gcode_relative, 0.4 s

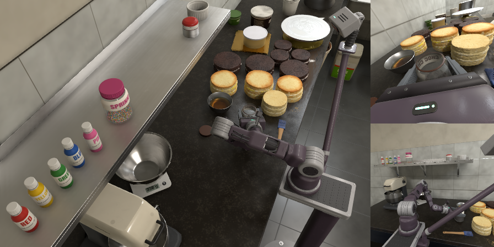R 436 -323 929, 41 -85 -33, -90 -43 0, 79. Camera 174 739 2071, 34 -57 -75, -89 -45 -6

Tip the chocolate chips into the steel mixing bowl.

G91 G1 X29.2 Y46.2 Z51.5 A2.2 B-1.0 C5.3 S72.0
